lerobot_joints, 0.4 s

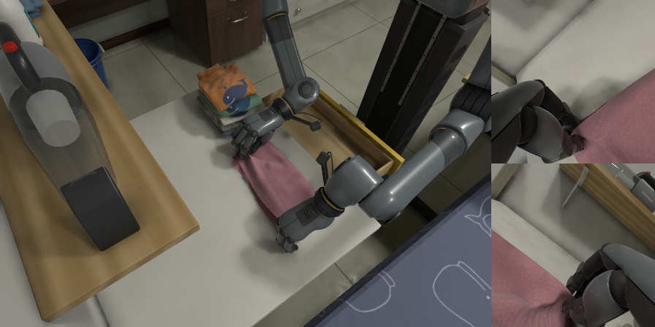R joints 37 29 -90 81 -36 -70 119, 560 -21 765, 55 -2 -84, 84 -5 55, 1, tips 16 39 122, 24 56 124, 6 57 124, -13 55 121. L joints 12 13 6 78 -157 56 163, 610 226 760, 0 -1 -100, -99 17 0, 0, tips 16 -39 124, 24 -53 125, 6 -52 124, -13 -53 121. Torso joints 688. Base. Camera 879 423 1496, -34 -47 -82, -81 58 0
{"right_j1.pos": 37.0, "right_j2.pos": 28.8, "right_j3.pos": -89.8, "right_j4.pos": 81.0, "right_j5.pos": -35.7, "right_j6.pos": -69.7, "right_j7.pos": 119.2, "right_grip.pos": 1, "right_thumb_x.pos": 16.5, "right_thumb_y.pos": 38.8, "right_thumb_z.pos": 122.4, "right_index_x.pos": 24.3, "right_index_y.pos": 56.2, "right_index_z.pos": 124.2, "right_middle_x.pos": 5.6, "right_middle_y.pos": 57.2, "right_middle_z.pos": 123.9, "right_ring_x.pos": -13.3, "right_ring_y.pos": 55.3, "right_ring_z.pos": 121.1, "left_j1.pos": 12.5, "left_j2.pos": 13.5, "left_j3.pos": 5.6, "left_j4.pos": 78.1, "left_j5.pos": -157.1, "left_j6.pos": 55.9, "left_j7.pos": 162.7, "left_grip.pos": 0, "left_thumb_x.pos": 15.7, "left_thumb_y.pos": -38.7, "left_thumb_z.pos": 123.7, "left_index_x.pos": 24.0, "left_index_y.pos": -52.8, "left_index_z.pos": 125.3, "left_middle_x.pos": 5.6, "left_middle_y.pos": -52.0, "left_middle_z.pos": 124.4, "left_ring_x.pos": -13.1, "left_ring_y.pos": -52.6, "left_ring_z.pos": 121.1, "t1.pos": 687.6, "forward.pos": 0.0, "left.pos": 0.0, "turn_left.pos": 0.0}

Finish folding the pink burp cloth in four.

{"right_j1.pos": 37.2, "right_j2.pos": 29.1, "right_j3.pos": -89.1, "right_j4.pos": 81.7, "right_j5.pos": -33.8, "right_j6.pos": -68.8, "right_j7.pos": 117.8, "right_grip.pos": 19, "right_thumb_x.pos": 17.0, "right_thumb_y.pos": 30.2, "right_thumb_z.pos": 124.0, "right_index_x.pos": 24.9, "right_index_y.pos": 63.1, "right_index_z.pos": 124.8, "right_middle_x.pos": 5.6, "right_middle_y.pos": 63.2, "right_middle_z.pos": 124.1, "right_ring_x.pos": -14.4, "right_ring_y.pos": 63.1, "right_ring_z.pos": 121.1, "left_j1.pos": 12.7, "left_j2.pos": 13.5, "left_j3.pos": 5.6, "left_j4.pos": 77.8, "left_j5.pos": -157.1, "left_j6.pos": 55.8, "left_j7.pos": 162.7, "left_grip.pos": 13, "left_thumb_x.pos": 16.9, "left_thumb_y.pos": -33.0, "left_thumb_z.pos": 123.4, "left_index_x.pos": 24.8, "left_index_y.pos": -61.3, "left_index_z.pos": 124.2, "left_middle_x.pos": 5.6, "left_middle_y.pos": -61.1, "left_middle_z.pos": 124.4, "left_ring_x.pos": -13.8, "left_ring_y.pos": -60.7, "left_ring_z.pos": 121.1, "t1.pos": 687.6, "forward.pos": 0.1, "left.pos": 0.0, "turn_left.pos": 0.0}
